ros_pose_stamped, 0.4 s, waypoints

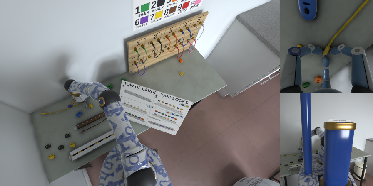R 613 232 3, 2 0 -100, 97 23 2, 25, tips 0 -21 133, 18 10 132, -18 10 133. Base. Camera 138 9 1016, 38 -16 -91, -31 -95 4
pose: {position: {x: 0.6133, y: 0.2321, z: 0.0026}, orientation: {x: 0.621, y: 0.784, z: 0.006, w: 0.009}}
gripper: {position: 0.0249}
thumb: {thumb_x: 0.0000, thumb_y: -0.0208, thumb_z: 0.1326}
index: {index_x: 0.0176, index_y: 0.0100, index_z: 0.1323}
middle: {middle_x: -0.0176, middle_y: 0.0102, middle_z: 0.1327}
base: {forward: 0.0000, left: 0.0000, turn_left: 0.000}

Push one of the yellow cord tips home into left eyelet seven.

pose: {position: {x: 0.6128, y: 0.2325, z: 0.0223}, orientation: {x: 0.597, y: 0.802, z: -0.001, w: 0.015}}
gripper: {position: 0.0252}
thumb: {thumb_x: 0.0000, thumb_y: -0.0215, thumb_z: 0.1327}
index: {index_x: 0.0179, index_y: 0.0100, index_z: 0.1325}
middle: {middle_x: -0.0179, middle_y: 0.0103, middle_z: 0.1329}
base: {forward: 0.0001, left: 0.0003, turn_left: 0.000}
